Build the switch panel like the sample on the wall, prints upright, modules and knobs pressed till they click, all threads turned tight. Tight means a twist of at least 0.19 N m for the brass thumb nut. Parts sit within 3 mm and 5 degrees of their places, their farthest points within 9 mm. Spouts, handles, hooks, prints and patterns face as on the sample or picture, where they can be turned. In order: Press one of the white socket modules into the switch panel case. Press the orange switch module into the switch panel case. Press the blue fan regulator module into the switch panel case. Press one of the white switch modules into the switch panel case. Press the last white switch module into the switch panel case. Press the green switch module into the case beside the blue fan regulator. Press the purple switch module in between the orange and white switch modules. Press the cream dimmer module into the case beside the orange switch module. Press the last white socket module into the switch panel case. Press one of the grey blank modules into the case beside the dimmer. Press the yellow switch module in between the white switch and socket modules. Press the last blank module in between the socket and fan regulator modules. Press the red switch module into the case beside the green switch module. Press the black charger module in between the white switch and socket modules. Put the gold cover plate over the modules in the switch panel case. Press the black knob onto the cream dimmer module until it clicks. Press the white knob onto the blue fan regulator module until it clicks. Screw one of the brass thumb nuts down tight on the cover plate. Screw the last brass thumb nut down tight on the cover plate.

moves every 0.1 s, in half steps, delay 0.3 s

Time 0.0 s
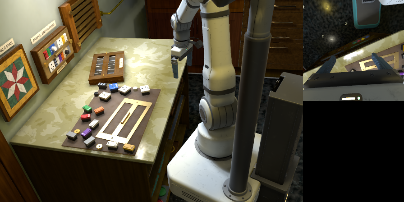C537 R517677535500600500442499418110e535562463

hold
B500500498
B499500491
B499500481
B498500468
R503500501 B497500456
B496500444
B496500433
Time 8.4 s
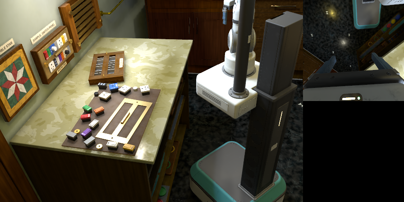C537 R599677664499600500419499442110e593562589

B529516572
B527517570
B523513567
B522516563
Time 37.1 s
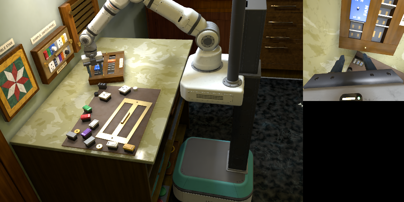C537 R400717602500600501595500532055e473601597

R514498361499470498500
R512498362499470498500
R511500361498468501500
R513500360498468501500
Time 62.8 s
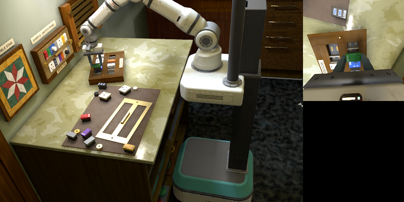C537 R397714628500600500400500495046e473604608

R502520499
R500520500
R500522500
R501526502
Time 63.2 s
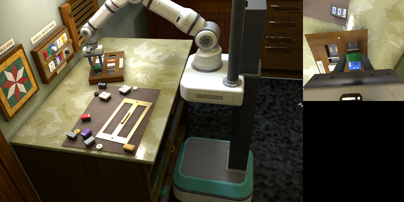C537 R397717628500600499400500495046e471606609

R503526501
R503530501
R503532501
R503540501
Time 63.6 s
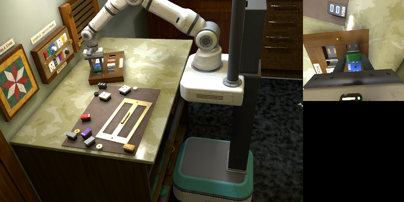C537 R397721628500600499400500494046e470609609

R502538499
R502542499
R502542499502500499500
hold
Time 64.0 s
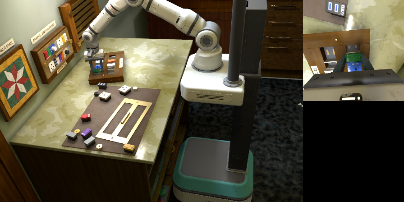C537 R397724628499600499400499494046e469610610

hold
R503522501
R503504501502500499512
R503500501
R503498501
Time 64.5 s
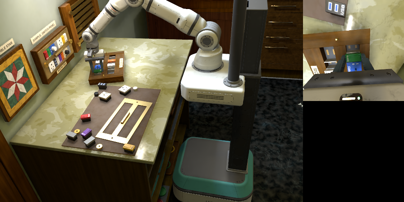C537 R397724628499600499400499494046e469610610

R500496500502500499500
R499496498
R500490496
R502480487500498500500
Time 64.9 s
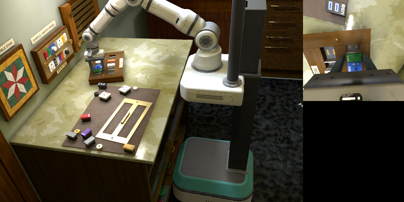C537 R397724628500600499400500494058e470609609

R503468464500492500500
R502466439500488500500
R502476407500482500500
R505488380500476500504
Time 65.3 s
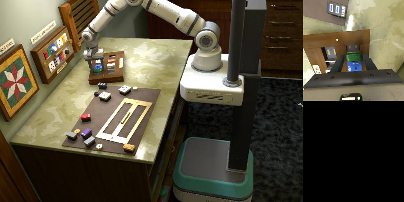C537 R397723628500600500400500494058e470608609

R506496364500472500500
R504500357500472500500
R504500357500472500500
R506500356499472498500
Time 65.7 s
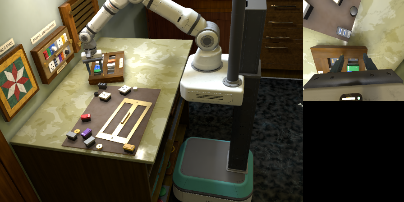C537 R398717613500600500401500484058e472602599

R506498356497472499500
R506500356498472501500
R504500357500472500500
R506500356500472500500
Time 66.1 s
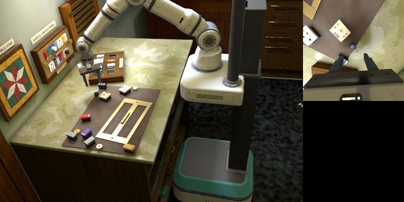C537 R399717584500600501407500464062e472600583

R506500356498472501500
R504500357498472501500
R504500357499472498500
R505500359499472498500
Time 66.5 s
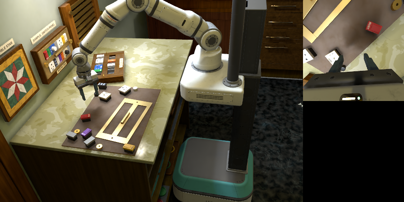C537 R401717550500600501417501444062e473602568

R505504366498474501500
R505508380498476501500
R504514406500482500500
R502518435500488500500
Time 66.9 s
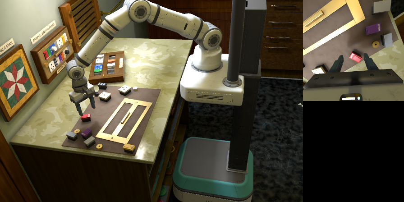C537 R402717520501600500430501428062e474608552

R502516467498494501500
R500510488498496501500
hold
R499500498
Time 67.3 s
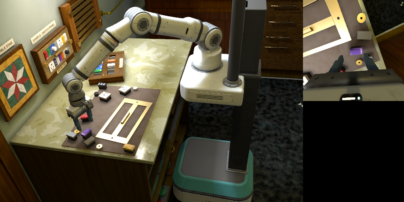C537 R403719501501600501440501420062e474617541

hold
hold
R498506501
R498514501
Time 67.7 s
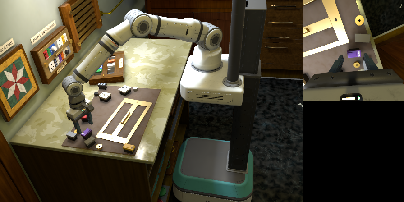C537 R403721498500600500442500419062e474618540

R498526501
R500532500
R500528500
R500518500500500500460
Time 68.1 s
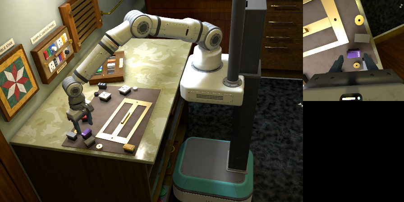C537 R403722498500600500442500419062e473619540

R502508499500500500460
R502504499500500500460
R500500500500500500460
R501500502500500500460
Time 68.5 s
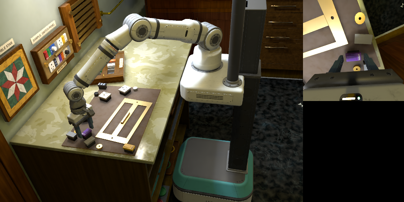C537 R403727498500600500442500419062e472622540

R501500502500500500490
R500498500500500500490
R501490502500500500490
R501476506500498500500
